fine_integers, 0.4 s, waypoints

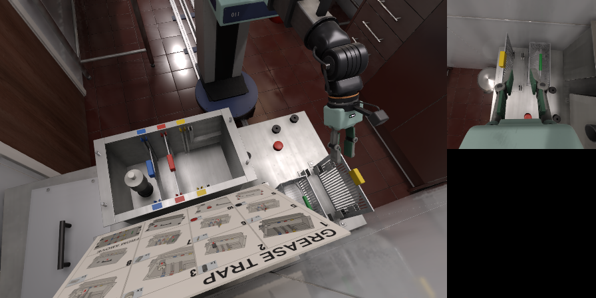R 817 -19 243, 68 4 -73, 9 -100 4, 32. Camera 931 -418 767, -38 19 -91, 32 95 6
81691,-1926,24273,29176,1568,11503,3246

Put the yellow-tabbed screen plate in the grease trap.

84783,4231,24235,28826,180,11388,3244
